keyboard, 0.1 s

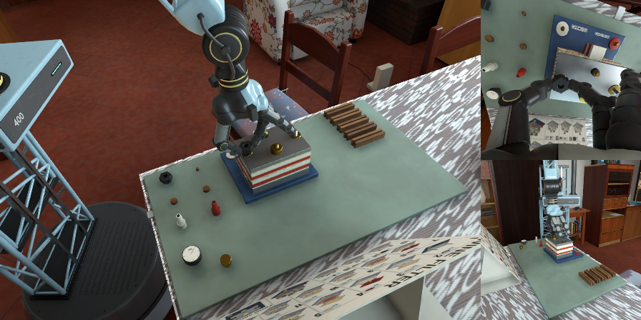R -37 550 566, 5 100 3, 84 -6 54, 24, tips 0 -25 175, 30 112 167, 0 22 177, -30 109 169. Base. Camera 709, -7 73 68, 100 9 0

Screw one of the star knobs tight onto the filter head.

> e11 x15 index 0 -2 2 middle 0 2 1 ring 0 -2 2
